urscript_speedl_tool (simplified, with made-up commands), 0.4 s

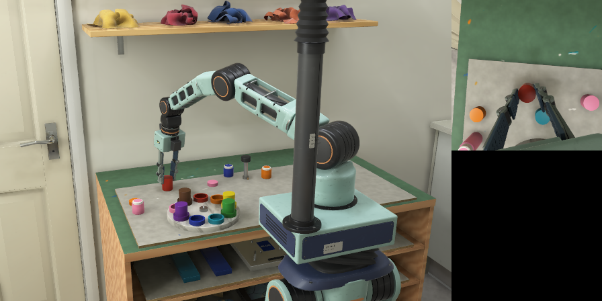R -218 685 1749, -12 98 15, 76 -1 64, 39. Base. Camera 1607, 0 32 95, 100 0 0

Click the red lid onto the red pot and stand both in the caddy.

speedl(in_tool([-0.032, 0.006, -0.115, 0.03, 0.00, -0.16]), a=5)
rq_move(208)
set_base([0.000, 0.000, 0.000])
